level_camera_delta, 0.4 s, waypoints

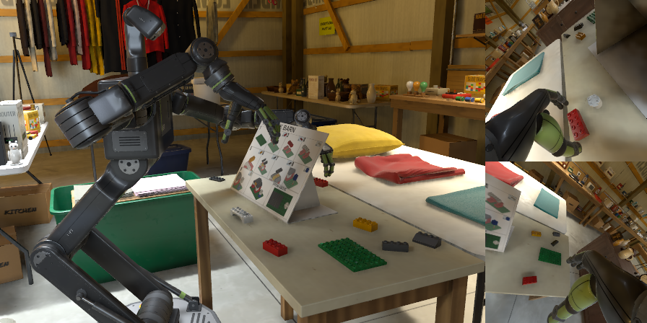R 12 186 1018, 0 100 0, 100 0 -2, 96, tips 15 -12 123, 21 106 124, 4 106 125, -13 107 122, -28 104 102. L 286 440 1646, 0 100 0, -59 0 81, 76, tips 15 -1 124, 24 -92 126, 6 -92 125, -10 -40 66, -22 -39 59. Base. Camera 496, -1 23 97, 100 3 0

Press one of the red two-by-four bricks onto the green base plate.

R500500500500500500500 L499530497500502500500t500499501i500500500m500500500r499500500l500500500 B500500500
